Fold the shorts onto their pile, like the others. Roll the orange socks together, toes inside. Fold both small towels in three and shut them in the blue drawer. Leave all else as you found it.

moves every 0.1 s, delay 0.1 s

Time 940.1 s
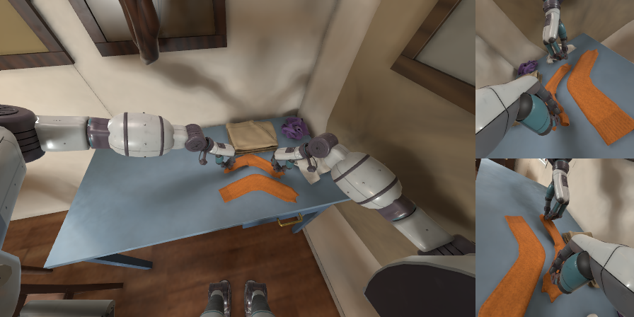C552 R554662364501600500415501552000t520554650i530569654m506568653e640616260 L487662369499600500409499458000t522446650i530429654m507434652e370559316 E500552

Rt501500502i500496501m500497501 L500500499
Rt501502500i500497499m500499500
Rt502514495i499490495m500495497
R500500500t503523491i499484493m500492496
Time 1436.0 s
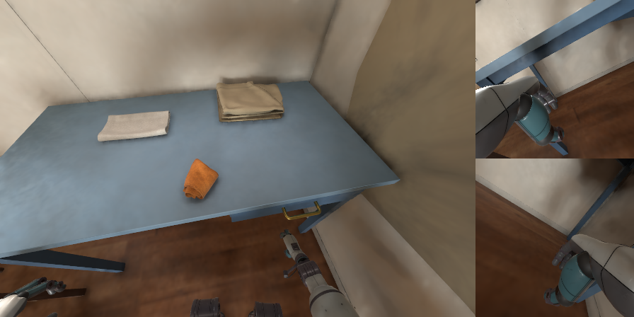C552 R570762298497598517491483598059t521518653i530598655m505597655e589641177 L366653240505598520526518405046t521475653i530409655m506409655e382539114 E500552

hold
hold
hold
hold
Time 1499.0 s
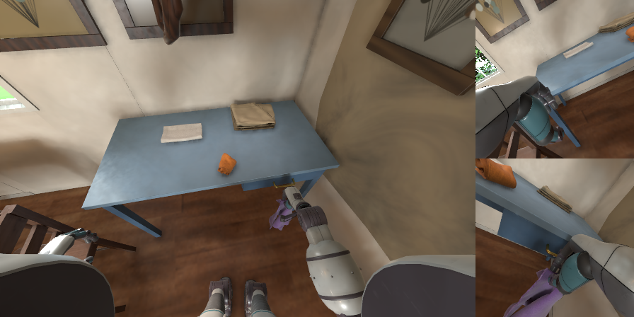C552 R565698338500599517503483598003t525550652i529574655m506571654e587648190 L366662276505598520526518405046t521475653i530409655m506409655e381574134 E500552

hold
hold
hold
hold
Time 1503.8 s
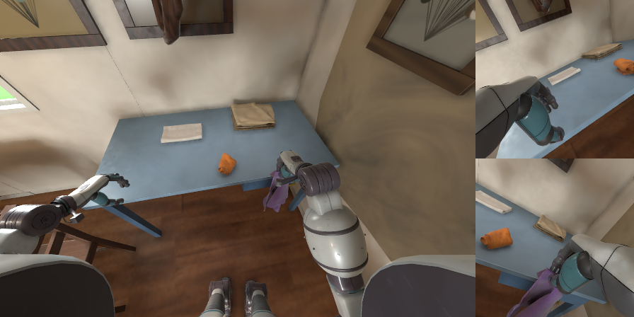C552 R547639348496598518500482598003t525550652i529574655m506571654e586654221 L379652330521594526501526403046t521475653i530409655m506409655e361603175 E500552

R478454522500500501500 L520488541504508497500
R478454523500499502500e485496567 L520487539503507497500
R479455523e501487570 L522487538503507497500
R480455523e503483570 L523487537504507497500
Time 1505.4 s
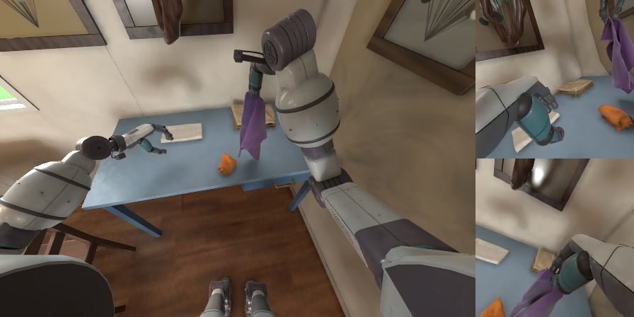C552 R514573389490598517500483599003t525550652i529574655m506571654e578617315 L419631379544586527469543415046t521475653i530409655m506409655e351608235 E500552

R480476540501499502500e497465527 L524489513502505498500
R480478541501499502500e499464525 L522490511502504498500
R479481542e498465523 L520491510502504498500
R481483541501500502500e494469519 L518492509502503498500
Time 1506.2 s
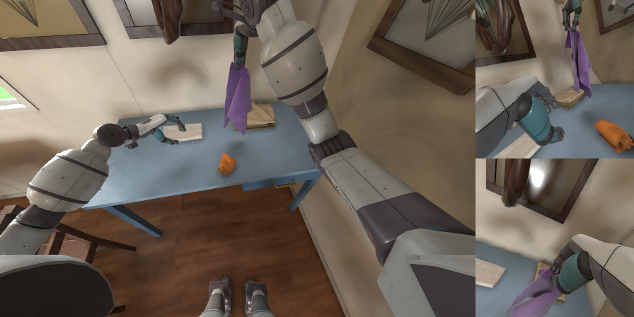C552 R502560414487598516499484599003t525550652i529574655m506571654e575593332 L432625386549583526463547420046t521475653i530409655m506409655e357613248 E500552

hold
R500501501501500501500
hold
L500500502
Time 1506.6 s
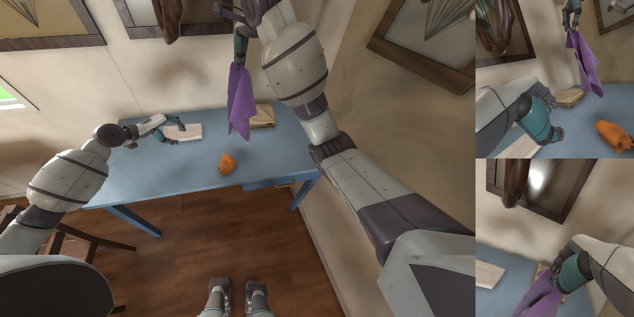C552 R502560414486597517500482598003t525550652i529574655m506571654e575594332 L432625386549583526463547420046t521475653i530409655m506409655e357614248 E500552

L500499502
hold
hold
hold
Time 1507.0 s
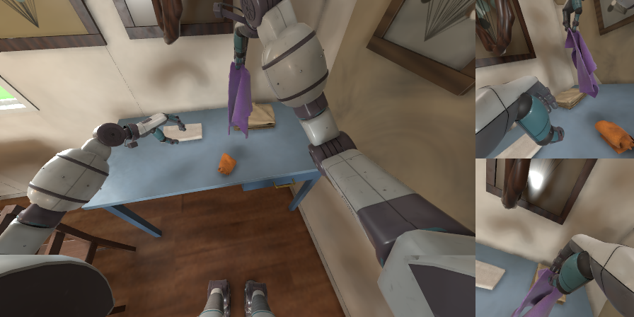C552 R502559414486597518500482598003t525550652i529574655m506571654e575594332 L432624387549583526463547420046t521475653i530409655m506409655e357614248 E500552

hold
B499503501
B495508504
L499500500 B491514507
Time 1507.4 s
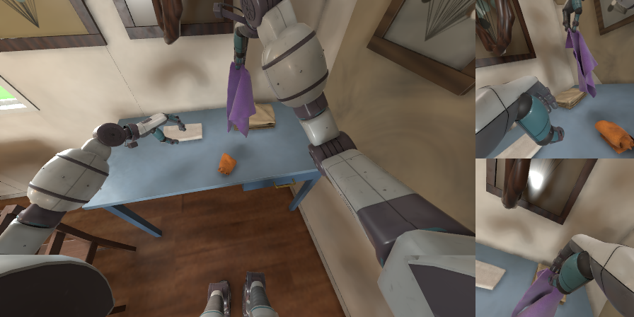C552 R502560414486597518500482598003t525550652i529574655m506571654e575594332 L432624387549583526463547420046t521475653i530409655m506409655e357614248 E500552

B487519510
R496498497500500499500 L497499498500500499500 B484524512
B481528514
B479532515
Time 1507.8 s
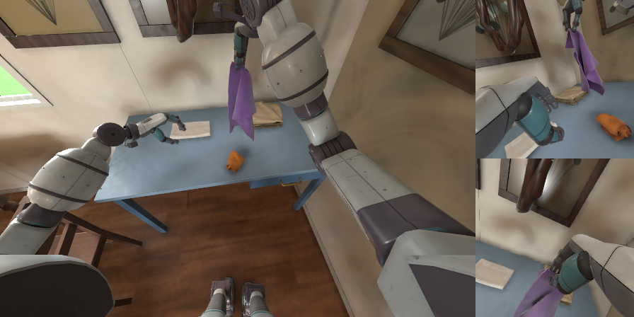C552 R502560414486598517500483598003t525550652i529574655m506571654e577594333 L432624387550583526463547420046t521475653i530409655m506409655e358614250 E500552

B477535517
B475537518
B473538519
L499500499 B473539519
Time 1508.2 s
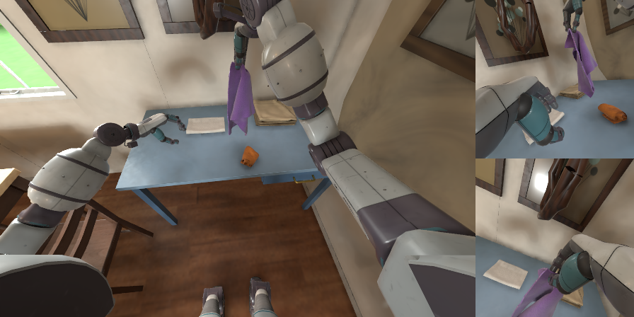C552 R502560414486598517500483598003t525550652i529574655m506571654e577594333 L432625387550583525463547420046t521475653i530409655m506409655e359614250 E500552

B473539520
B474539519
B475537518
B477534517
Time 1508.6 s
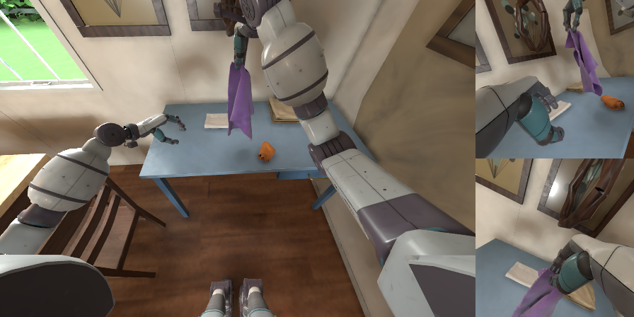C552 R502560414487598517500483598003t525550652i529574655m506571654e577594333 L432625387550583526463547420046t521475653i530409655m506409655e359614251 E500552

B479531516
B482527514
B485523511
B488518508
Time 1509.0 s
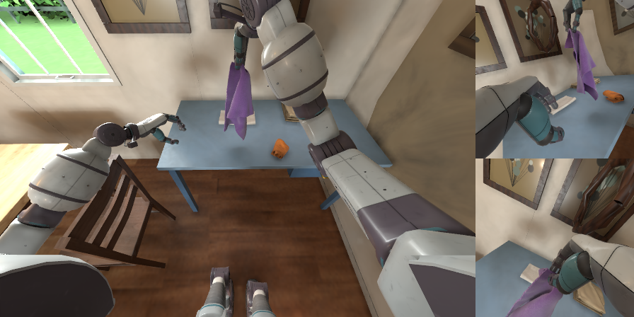C552 R502559414487598517500482598002t525550652i529574655m506571654e577594333 L432624387550583526463547420046t521475653i530409655m506409655e359614250 E500552

B492512506
B496507503
hold
hold
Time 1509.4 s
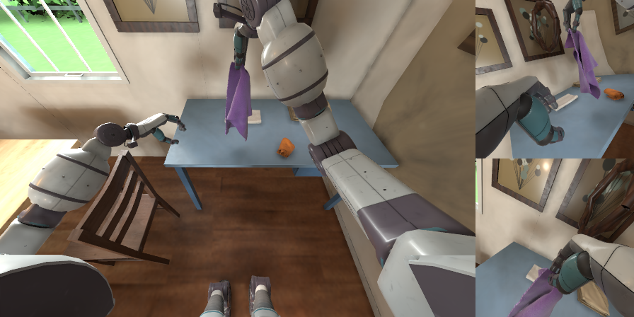C552 R502559414487598517500482598002t526550652i529574655m506571654e575594333 L432624387550583526463547420046t521475653i530409655m506409655e358614249 E500552

hold
hold
hold
hold
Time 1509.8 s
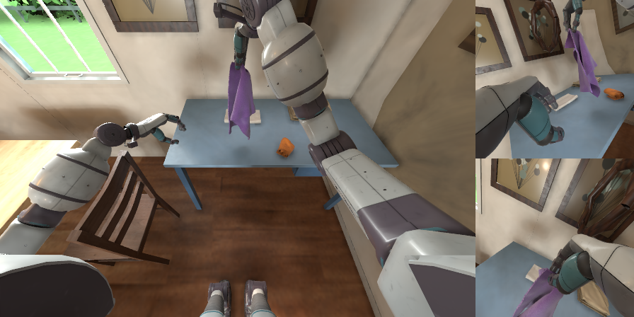C552 R502560414486598517500483598002t526550652i529574655m506571654e575594332 L432625387550583526463547420046t521475653i530409655m506409655e357614248 E500552

hold
hold
hold
hold
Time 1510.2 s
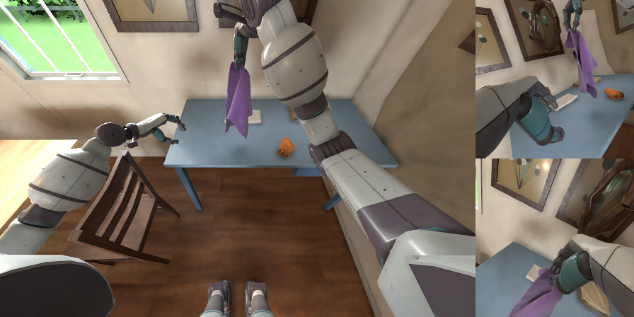C552 R502560414486598517500483598002t526550652i529574655m506571654e575594332 L432625387550583526463547420046t521475653i530409655m506409655e357614248 E500552

hold
hold
hold
hold
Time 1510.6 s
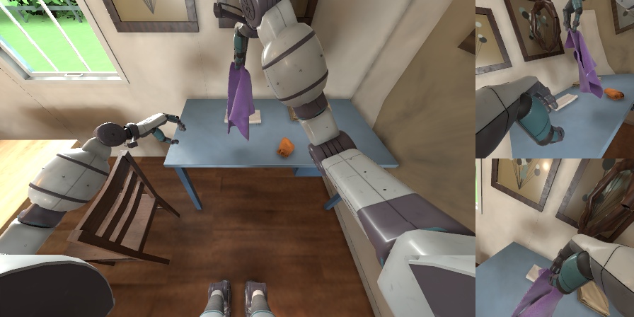C552 R502560414486598517500483598002t526550652i529574655m506571654e575594332 L432625387550583526463547420046t521475653i530409655m506409655e357614249 E500552

hold
hold
hold
hold
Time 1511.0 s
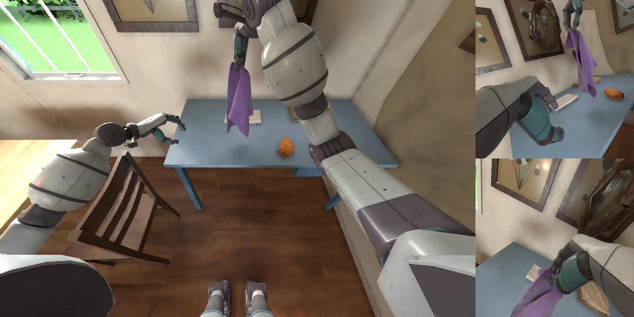C552 R502560414486598517500483598002t526550652i529574655m506571654e575594332 L432625387550583526463547420046t521475653i530409655m506409655e357614248 E500552

hold
hold
hold
hold
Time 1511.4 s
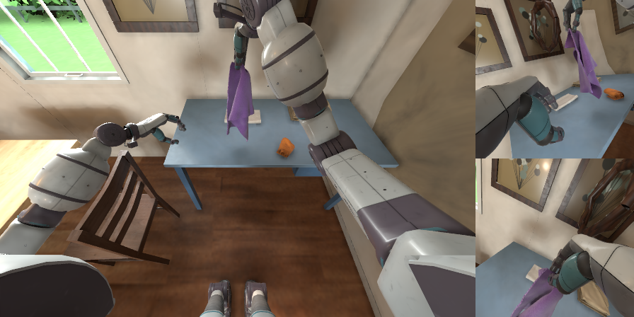C552 R502560414486598517500483598002t526550652i529574655m506571654e575594332 L432625387550583526463547420046t521475653i530409655m506409655e357614248 E500552

hold
hold
hold
hold
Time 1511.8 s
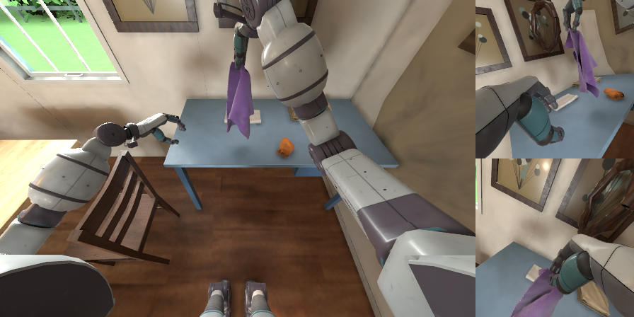C552 R502560414486598517500483598002t526550652i529574655m506571654e575594332 L432625387550583526463547420046t521475653i530409655m506409655e357614248 E500552

hold
hold
hold
hold
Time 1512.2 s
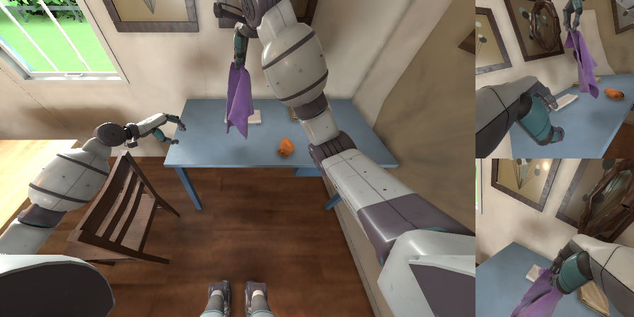C552 R502560414486598517500483598002t526550652i529574655m506571654e575594332 L432625387550583526463547420046t521475653i530409655m506409655e357614248 E500552

hold
hold
hold
hold
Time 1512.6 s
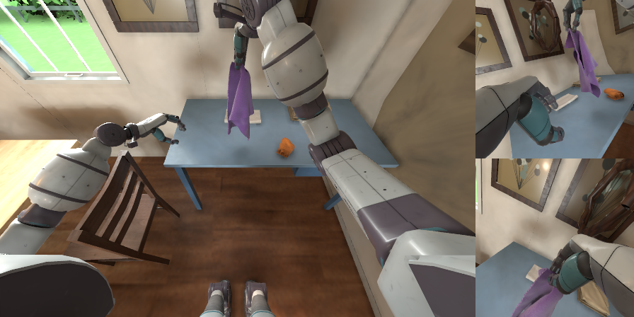C552 R502560414486598517500483598002t526550652i529574655m506571654e575594332 L432625387550583526463547420046t521475653i530409655m506409655e357614248 E500552

hold
hold
hold
hold
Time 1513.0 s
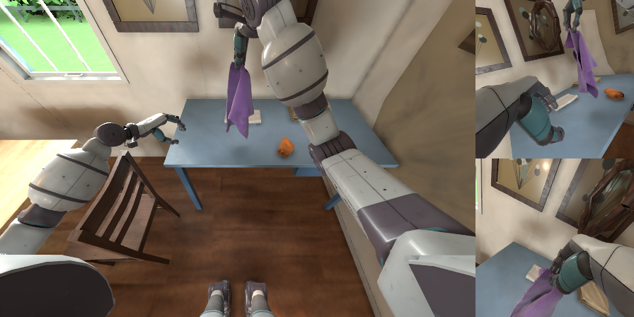C552 R502560414486598517500483598002t526550652i529574655m506571654e575594332 L432625387550583526463547420046t521475653i530409655m506409655e357614248 E500552

hold
hold
hold
hold
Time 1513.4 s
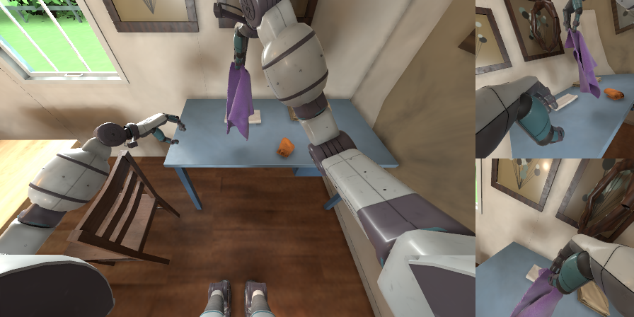C552 R502560414486598517500483598002t526550652i529574655m506571654e575594332 L432625387550583526463547420046t521475653i530409655m506409655e357614248 E500552

hold
hold
hold
hold
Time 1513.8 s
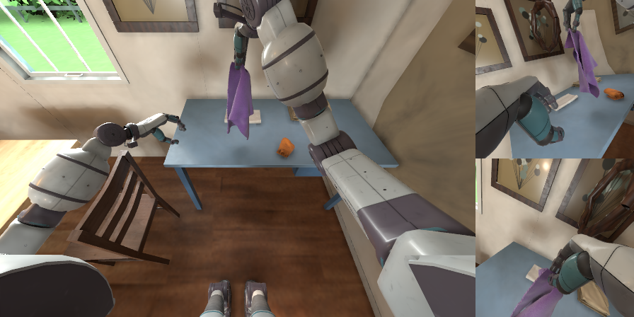C552 R502560414486598517500483598002t526550652i529574655m506571654e575594332 L432625387550583526463547420046t521475653i530409655m506409655e357614248 E500552

hold
hold
hold
hold
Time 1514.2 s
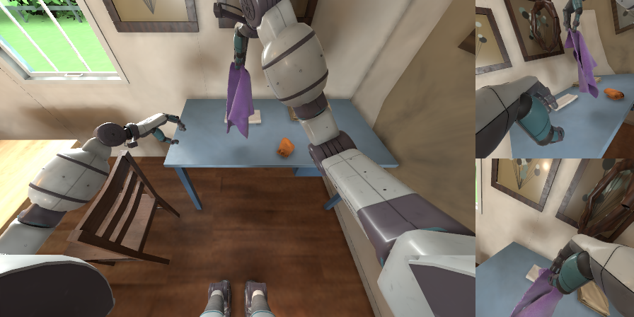C552 R502560414486598517500483598002t526550652i529574655m506571654e575594332 L432625387550583526463547420046t521475653i530409655m506409655e357614248 E500552

hold
hold
hold
hold
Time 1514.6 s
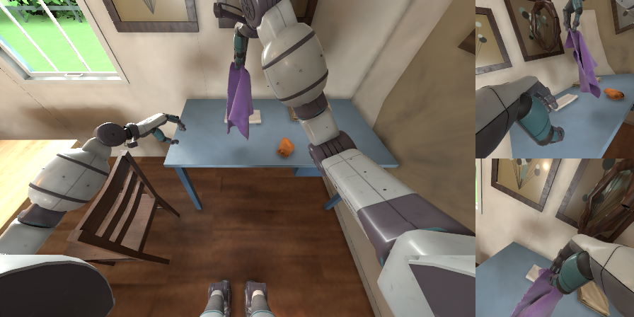C552 R502560414486598517500483598002t526550652i529574655m506571654e575594332 L432625387550583526463547420046t521475653i530409655m506409655e357614248 E500552

hold
hold
hold
hold
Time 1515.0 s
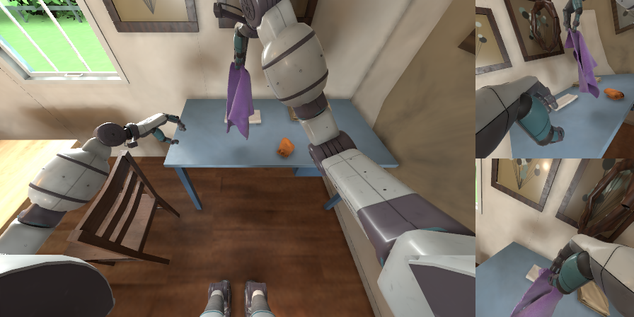C552 R502560414486598517500483598002t526550652i529574655m506571654e575594332 L432625387550583526463547420046t521475653i530409655m506409655e357614248 E500552

hold
hold
hold
hold
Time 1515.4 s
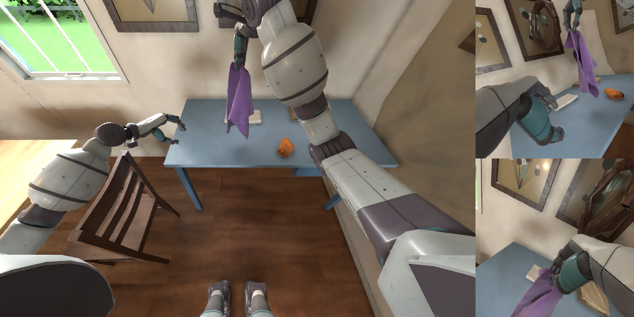C552 R502560414486598517500483598002t526550652i529574655m506571654e575594332 L432625387550583526463547420046t521475653i530409655m506409655e357614248 E500552

hold
hold
hold
hold
hold
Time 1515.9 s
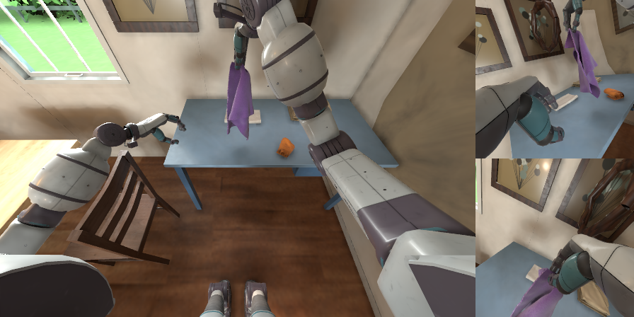C552 R502560414486598517500483598002t526550652i529574655m506571654e575594332 L432625387550583526463547420046t521475653i530409655m506409655e357614248 E500552

hold
hold
hold
hold
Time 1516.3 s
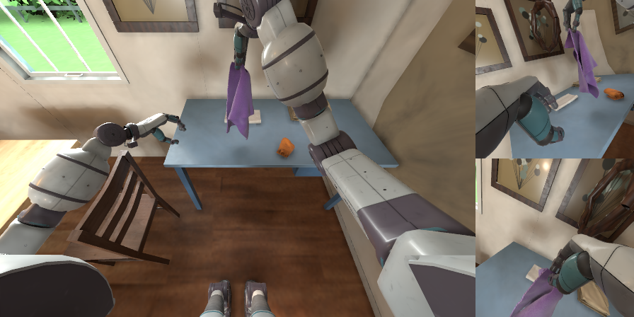C552 R502560414486598517500483598002t526550652i529574655m506571654e575594332 L432625387550583526463547420046t521475653i530409655m506409655e357614248 E500552

hold
hold
E511499
E533497
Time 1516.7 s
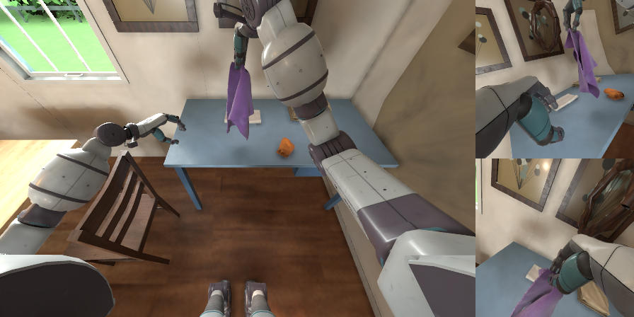C552 R502560414486598517500483598002t526550652i529574655m506571654e575594332 L432625387550583526463547420046t521475653i530409655m506409655e357614249 E500552

E566494
E599491
E629488
E650486
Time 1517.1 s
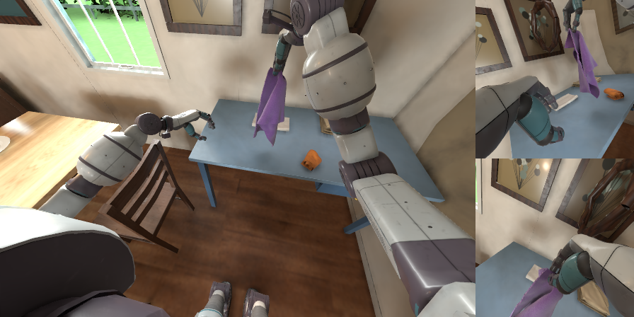C550 R549560407491598520525483595002t526550652i529574655m506571654e598594309 L474625399555583512443547432046t521475653i530409655m506409655e366614285 E515551

E662485
E662486
E652487
E632488
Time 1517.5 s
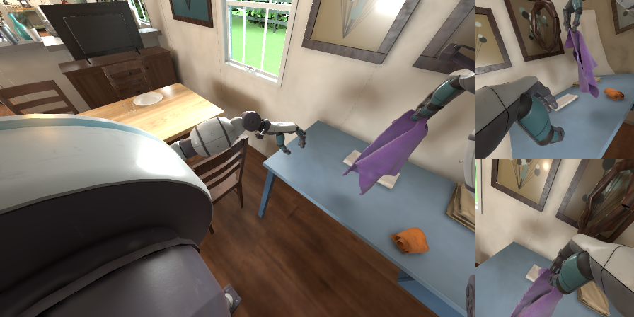C547 R644561343505598521578483561002t526550652i529574655m506571654e624595235 L580626381551583476414547480046t521475653i530409655m506409655e424615355 E552547

E603491
E567494
hold
hold
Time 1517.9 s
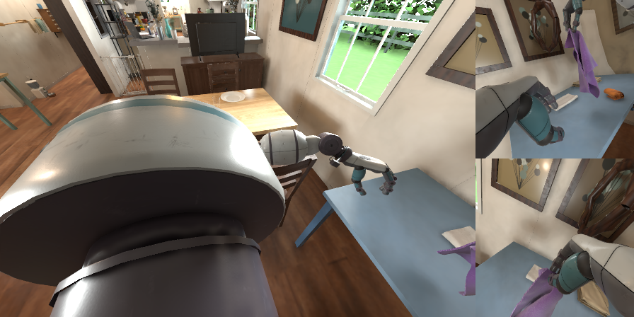C545 R677562274514598517596483524002t526550652i529574655m506571654e614596184 L634627335537583458413547517046t521475653i530409655m506409655e481616375 E576545

hold
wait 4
E498500
E485501
E460502
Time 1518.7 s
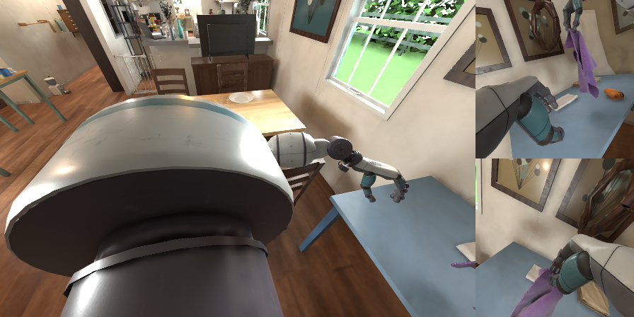C545 R678562269514598517596483521002t526550652i529574655m506571654e613596180 L637627331535583457414547519046t521475653i530409655m506409655e486616376 E578545

E428505
E394507
E366509
E347510
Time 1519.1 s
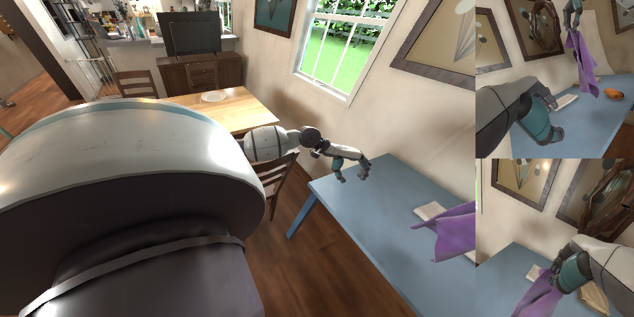C545 R669562298511598519591483537002t526550652i529574655m506571654e620596200 L618627353542583463412547505046t521475653i530409655m506409655e462616371 E568546

E338510
E339510
E351509
E373508
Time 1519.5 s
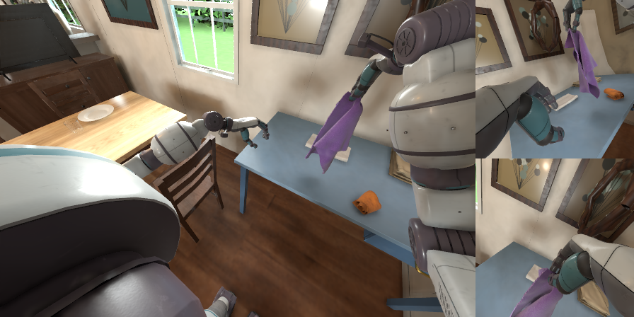C548 R588561391496598522547483587002t526550652i529574655m506571654e613595284 L514626400556583499429547447046t521475653i530409655m506409655e382615315 E529548

E404506
E440504
hold
hold
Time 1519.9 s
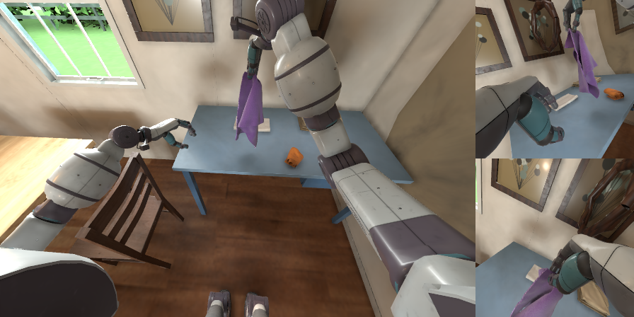C549 R509560413487598518504483598002t526550652i529574655m506571654e579595329 L438625389551583524460547421046t521475653i530409655m506409655e358614254 E502550

hold
hold
hold
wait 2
B501496500
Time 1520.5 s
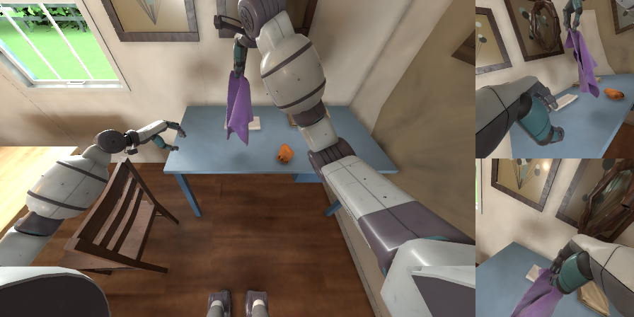C550 R502560414486598517499483598002t526550652i529574655m506571654e574594332 L432625386550583526463547420046t521475653i530409655m506409655e357614248 E500550

B502488500
B503478500
B504472500
B505471500
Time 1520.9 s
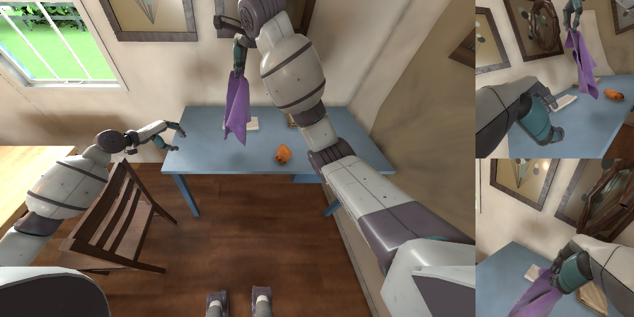C550 R502560414487598517499482598002t526550652i529574655m506571654e574594332 L432625386550583526463547420046t521475653i530409655m506409655e357614247 E500550

B504474501
B503481501
hold
hold
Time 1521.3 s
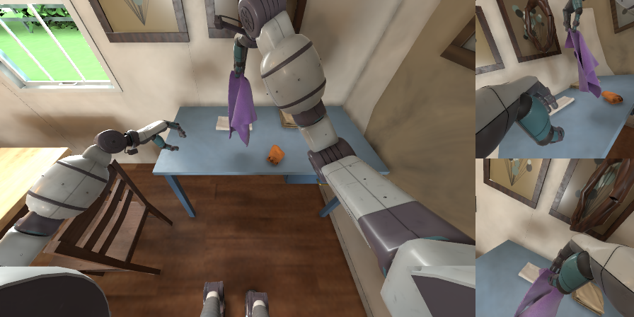C550 R501560414486598517499483598002t526550652i529574655m506571654e573595331 L431625386549583526463547420046t521475653i530409655m506409655e355614247 E500550

hold
hold
hold
hold
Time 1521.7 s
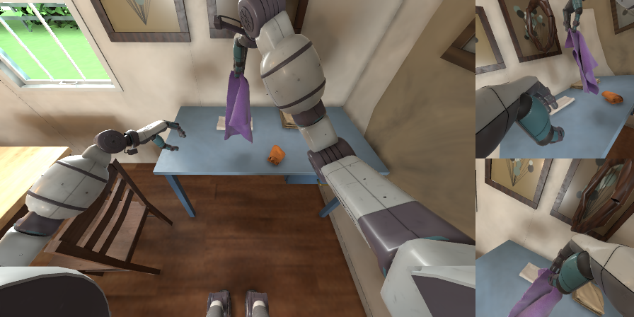C550 R502560414487598517499482598002t526550652i529574655m506571654e575595332 L432625386550583526463547420046t521475653i530409655m506409655e358614248 E500550

hold
hold
hold
hold
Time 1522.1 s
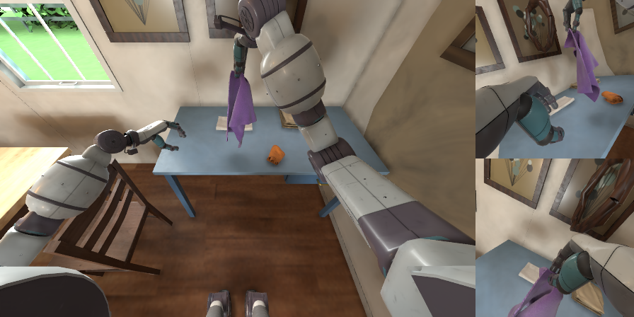C550 R502560414486598517499483598002t526550652i529574655m506571654e574594332 L432625386550583526463547420046t521475653i530409655m506409655e357614248 E500550

hold
hold
hold
hold
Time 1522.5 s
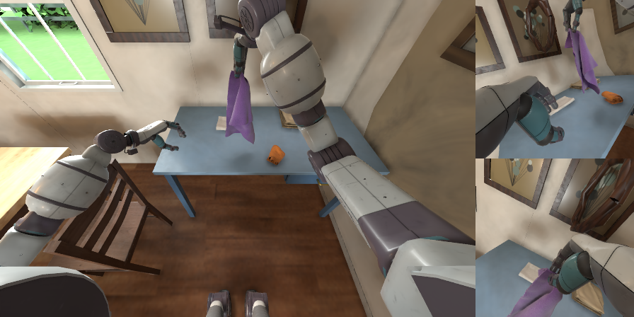C550 R501560414486598517499483598002t526550652i529574655m506571654e574594332 L432625386550583526463547420046t521475653i530409655m506409655e357614248 E500550

hold
hold
hold
hold
